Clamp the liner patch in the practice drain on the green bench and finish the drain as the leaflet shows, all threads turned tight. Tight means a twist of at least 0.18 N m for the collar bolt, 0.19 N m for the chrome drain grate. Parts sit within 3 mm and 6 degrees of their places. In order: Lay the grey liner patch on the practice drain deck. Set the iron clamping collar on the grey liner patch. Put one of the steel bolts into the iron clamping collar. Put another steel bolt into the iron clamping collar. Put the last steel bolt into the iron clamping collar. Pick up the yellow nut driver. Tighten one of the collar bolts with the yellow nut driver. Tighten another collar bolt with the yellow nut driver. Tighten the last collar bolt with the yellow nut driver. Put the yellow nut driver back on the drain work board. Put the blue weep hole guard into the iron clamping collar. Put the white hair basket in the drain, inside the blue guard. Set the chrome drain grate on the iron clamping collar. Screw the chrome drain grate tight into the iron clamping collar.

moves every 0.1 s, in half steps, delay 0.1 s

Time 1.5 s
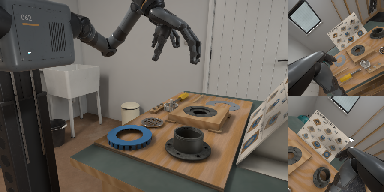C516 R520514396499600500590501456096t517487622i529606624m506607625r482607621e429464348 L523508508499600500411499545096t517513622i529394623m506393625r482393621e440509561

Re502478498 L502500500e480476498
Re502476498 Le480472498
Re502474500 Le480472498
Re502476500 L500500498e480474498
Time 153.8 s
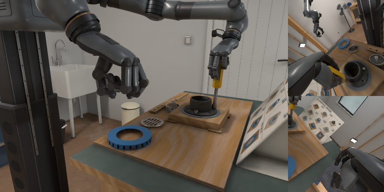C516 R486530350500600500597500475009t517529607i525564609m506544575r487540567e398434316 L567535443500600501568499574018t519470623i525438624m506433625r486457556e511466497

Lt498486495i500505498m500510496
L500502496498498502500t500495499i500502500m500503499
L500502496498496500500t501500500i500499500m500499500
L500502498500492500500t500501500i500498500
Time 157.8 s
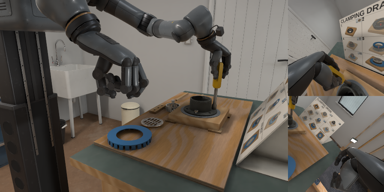C516 R486530351500600500597500475009t517529607i525564609m506544575r487540567e398434316 L568535441500600500410500457018t518471623i525439624m506434624r487460564e501482509

L494500499500612500500t502473489r500500497
L494502499500612500500t502474490i499513496m500517493r500500497e486444563
L494502501500610500500t501476491i499511496m500515493r500500497
L496504504500596502500t501478493i499510497m500515494e506432523
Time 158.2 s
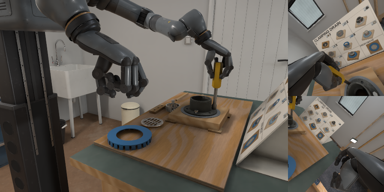C516 R486530351500600500597500475009t517529607i525564609m506544575r487540567e398434316 L566535441500600501411500547017t518471623i525439624m506434625r487460560e498468528

L499504506500582502500t501480494i499509497m500514495r500499498
L499504506500574502500t500481494i499508497m500513495
L500504504500572502500t500482494m500512495r500499499
L500504502500572500500i499507498r500499499
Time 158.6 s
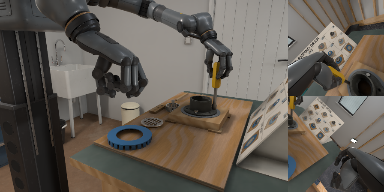C516 R486530351500600500597500475009t517529607i525564609m506544575r487540567e398434316 L566535442500600501453499588018t518471623i525439624m506434625r487459558e501459527

L500502502500574500500r500499499
L502502504500584502500t500480494i499508498r500499499
L502502504500598502500i499509497m500513495r500499499
L502502502500608502500
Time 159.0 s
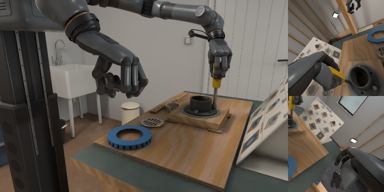C516 R486530351500600500597500475009t517529607i525564609m506544575r487540567e398434316 L566535443501600501509499600018t518472623i525439624m506434625r486458557e505464516

L504502500500610502500i499508497
L502500498500580502500m500512495
L500500498500536500500
hold
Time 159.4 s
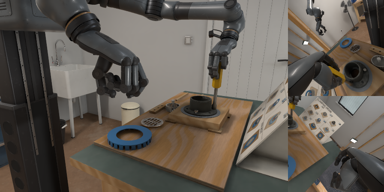C516 R486530350500600500597500475009t517529607i525564609m506544575r487540567e398434316 L566535443500600500567500575018t518472623i525440624m506434625r486457556e510466498

L498500502500502500500
hold
Lt499485495i500505498m500510496
Lt499491498i500503499m500506498
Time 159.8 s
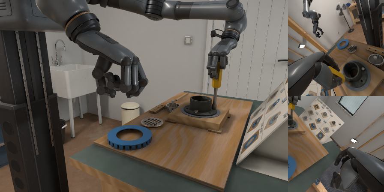C516 R486530351500600500597500475009t517529607i525564609m506544575r487540567e398434316 L566535444500600500568500573018t518472623i525440624m506434625r486457556e511466498

L500500498500498500500t500498500i500501500m500501500
L500500500500494500500t500501500i500499500m500499500
L500502500500490500500t500501500i500499500m500499500
L500502500498484500500t500501500i500498500m500498500
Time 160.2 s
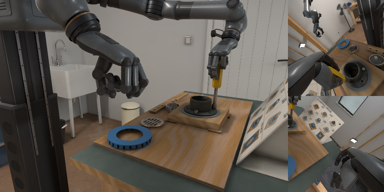C516 R486530351500600500597500475009t517529607i525564609m506544575r487540567e398434316 L566535443500600500566500575021t518474623i525438624m506433625r486457556e510466499

L498502498498470500500t500502500i500497500m500498500
L498502498500452500500t500504500i501492501m500496500r500501502
L498500498500424500500t499505500i501491501r500502507e476490586
L498498498498406500500t499503500i501494501r500503507
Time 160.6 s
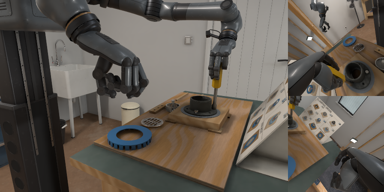C516 R486530351500600500597500475009t517529607i525564609m506544575r487540567e398434316 L566535443500600501542499591029t518477624i525433624m506430625r487458557e507466511

L496500498498406500500t499500500r500502506
L498500496500412500500r500500504
L500500496500418500500r500500503
L503500494498422498500
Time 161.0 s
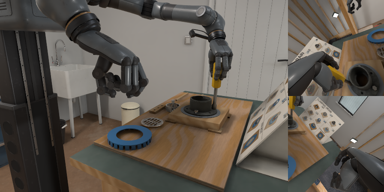C516 R486530351500600500597500475009t517529607i525564609m506544575r487540567e398434316 L566535443500600501476499597033t517478624i526429625m506429625r487460565e501461525

L502502496498424498500
L502500496498424498500
L504498498496420498500
L504498498496414498500
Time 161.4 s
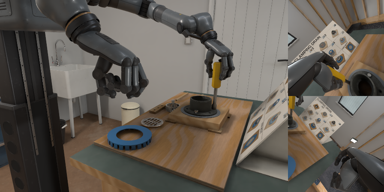C516 R486530351500600500597500475009t517529607i525564609m506544575r487540567e398434316 L566535442500600501428499570033t517478624i526429625m506429625r487460566e498464529

L504498498498404500500
L504498496500398500500
L506500497500394500500
L506500499500394500500
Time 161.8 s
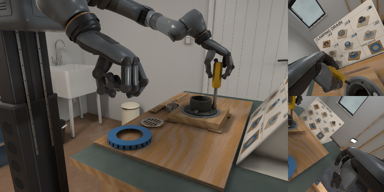C516 R486530351500600500597500475009t517529607i525564609m506544575r487540567e398434316 L567535441499600500400500506033t517478624i526429625m506429625r487460566e500475520

L504498500500392500500
L502500500500392500500e517534399
L500500500502394500500
L500500500502408502500
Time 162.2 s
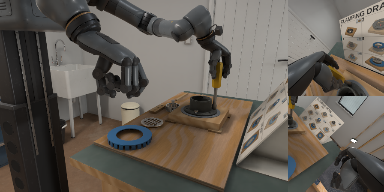C516 R486530351500600500597500475009t517529607i525564609m506544575r487540567e398434316 L568535441501600499425500433033t517478624i526429625m506429625r487460566e503483500

L498500500502446502500
hold
hold
hold
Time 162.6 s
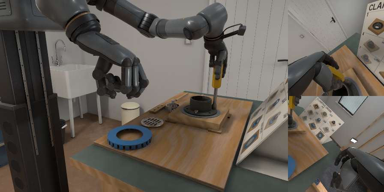C516 R486530350500600500597500475009t517529607i525564609m506544575r487540567e398434316 L568535441501600500452500412033t517478624i526429625m506428625r487460566e503485493

hold
hold
L500498500
hold
